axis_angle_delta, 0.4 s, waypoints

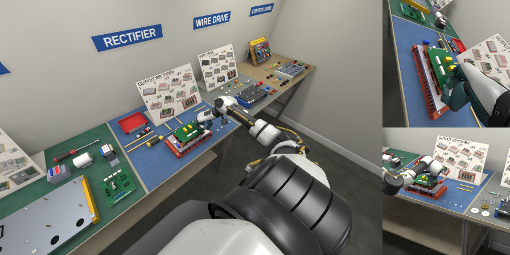R 428 -442 83, 6 6 -100, 71 70 9, 2, tips 17 34 106, 18 57 109, 7 45 62, -10 42 56, -22 42 51. Base. Head -39 48. Camera 51 -57 698, 52 -42 -75, -63 -77 0

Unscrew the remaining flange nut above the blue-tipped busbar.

position: 0.0 0.1 -0.1; rotation: -0.29 0.10 -0.95 0.2; gripper: 0.4; thumb: 0.0 -0.3 0.0; index: 0.0 0.2 0.0; middle: 0.0 -0.1 0.1; ring: 0.0 0.0 0.0; little: 0.0 0.0 0.0
base: 0.0 0.0 0.0
